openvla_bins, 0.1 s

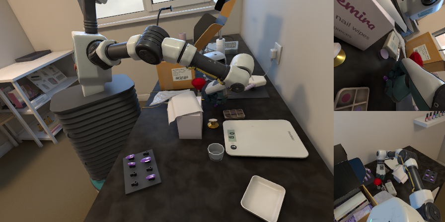R 221 -33 789, 30 65 70, -83 -18 52, 1, tips 17 36 106, 18 59 108, 6 43 74, -10 40 66, -21 39 59. Base. Camera 1195, -16 -82 -55

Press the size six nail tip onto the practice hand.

128 128 128 128 128 128 2 128 128 128 128 128 128 128 128 128 128 128 128 128 128 128 128 128 128
